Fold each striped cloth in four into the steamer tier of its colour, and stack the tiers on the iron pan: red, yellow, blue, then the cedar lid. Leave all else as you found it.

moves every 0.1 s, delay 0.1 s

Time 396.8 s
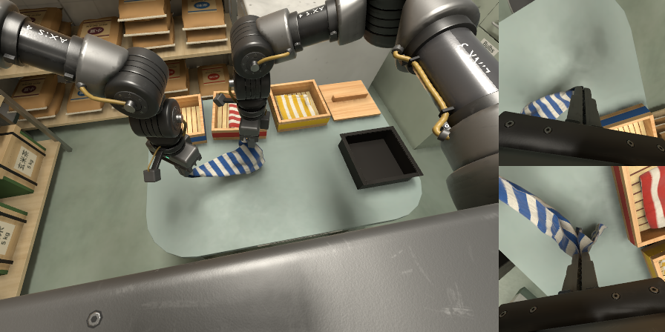C560 R498635345501600496514504599003e552541344 L454633321500600500411500546002e406527315

R504482503503508500500 L498484513500503500500
R503481503502508500500e503481498 L497483513500503500500
R502481502501508500500e501476497 L497483512
R502481502501507500500e502478497 L497482512500502500500
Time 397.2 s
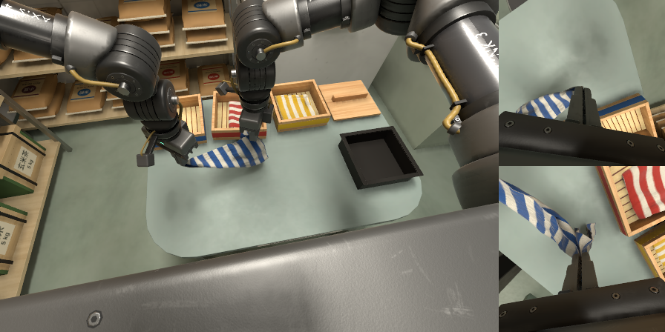C560 R500628346501600500525500597003e554535344 L453627326500600500413500549002e405522313

R502480502500507500500e503482497 L497482511500503500500
R502479503500508500500 L497481513
R502478504500509500500 L498480513500503500500
R502478503500509500500e503481496 L498479513500503500500
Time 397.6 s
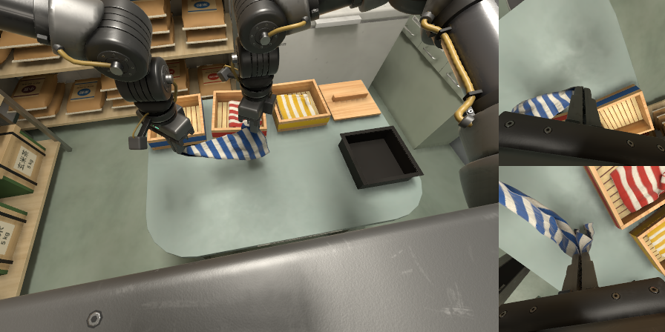C560 R500620348501600500534500594003e555527343 L451620331500600500414500552002e404516311

R501478503500508500500e500475494 L498479512
R501478503500508500500 L498479512500502500500
R501480503500508500500 L497480511500502500500
R501480504500507500500 L497481511500503500500
